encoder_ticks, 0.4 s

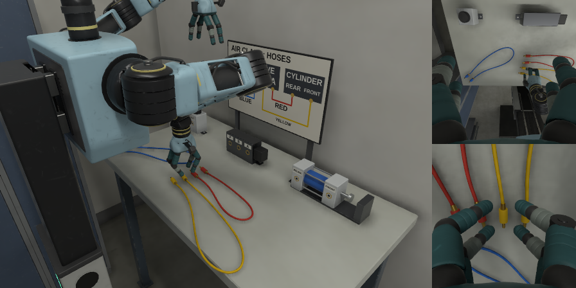R joints 88 0 -121 102 80 -60 -64, 304 48 60, 0 0 -100, -98 18 0, 25, tips 19 -21 131, 19 21 131, -19 21 131, -19 -21 131. L joints 106 31 -76 70 -84 115 -49, 535 197 446, 0 0 -100, 0 -100 0, 112, tips 19 66 131, 19 -66 131, -19 -66 131, -19 66 131. Torso joints 832. Base. Camera -168 -715 645, 55 68 -48, 77 -64 -3
3052,2049,669,3214,2963,1365,1321,25,19,-21,131,19,21,131,-19,21,131,-19,-21,131,3253,2403,1185,2839,1088,3362,1494,112,19,66,131,19,-66,131,-19,-66,131,-19,66,131,832,0,0,2048

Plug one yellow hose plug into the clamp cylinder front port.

2992,2017,618,3143,2921,1406,1306,15,19,-16,131,19,16,131,-19,16,131,-19,-16,131,3252,2404,1185,2841,1088,3361,1495,112,19,66,131,19,-66,131,-19,-66,131,-19,66,131,833,0,0,2048
